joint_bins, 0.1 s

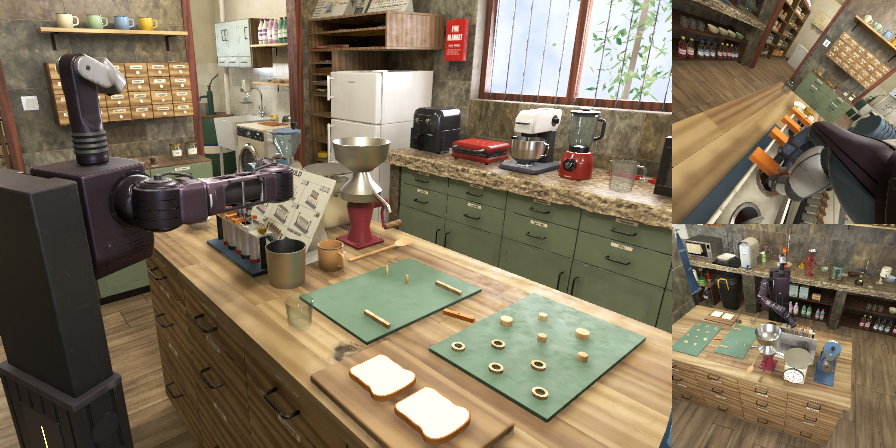R joints 87 17 -92 65 112 -54 -31, 575 52 1055, -8 6 -100, 31 95 3, 10, tips 13 27 104, 20 50 105, 5 49 105, -9 36 47, -18 35 43. Torso joints 754. Base. Camera -548 -911 1537, 83 46 -33, 48 -88 -1

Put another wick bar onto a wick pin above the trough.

128 128 128 128 128 128 128 0 128 125 129 128 129 128 128 129 128 128 128 128 128 128 128 128 128 128 128
